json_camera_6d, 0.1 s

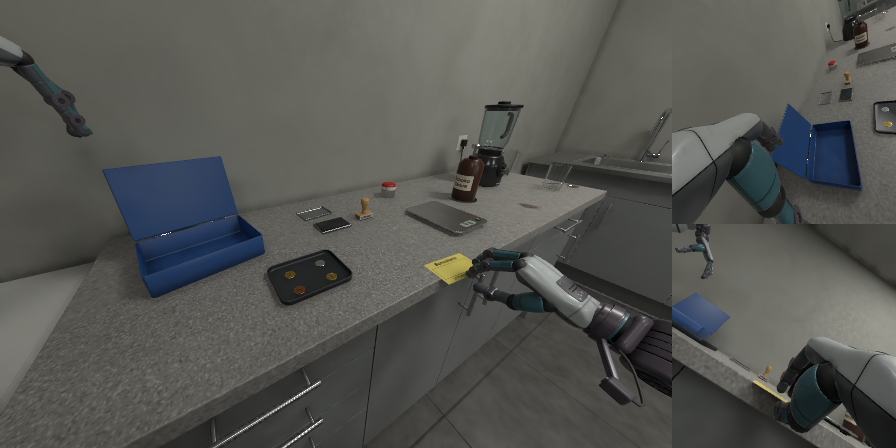R 317 124 496, -44 18 88, -30 -95 4, 15, tips 22 40 152, 30 75 154, 6 77 154. L -483 -145 342, 0 89 45, -25 44 -86, 119, tips 21 14 152, 30 -130 154, 6 -130 154. Head 14 27. Camera 1254, 0 -89 -45
{"right": {"position": [0.317, 0.124, 0.496], "rotation": [-0.845, 0.247, -0.475, -0.303, -0.952, 0.044], "gripper": 0.015, "thumb": [0.022, 0.040, 0.152], "index": [0.030, 0.075, 0.154], "middle": [0.006, 0.077, 0.154]}, "left": {"position": [-0.483, -0.145, 0.342], "rotation": [0.969, 0.111, -0.222, -0.248, 0.438, -0.864], "gripper": 0.119, "thumb": [0.021, 0.014, 0.152], "index": [0.030, -0.130, 0.154], "middle": [0.006, -0.130, 0.154]}, "head": [0.251, 0.469]}

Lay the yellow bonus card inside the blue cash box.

{"right": {"position": [0.314, 0.126, 0.507], "rotation": [-0.838, 0.252, -0.483, -0.243, -0.967, -0.083], "gripper": 0.020, "thumb": [0.022, 0.038, 0.154], "index": [0.030, 0.078, 0.154], "middle": [0.006, 0.078, 0.155]}, "left": {"position": [-0.483, -0.145, 0.342], "rotation": [0.969, 0.112, -0.221, -0.248, 0.437, -0.865], "gripper": 0.119, "thumb": [0.021, 0.014, 0.152], "index": [0.030, -0.130, 0.154], "middle": [0.006, -0.130, 0.154]}, "head": [0.251, 0.468]}
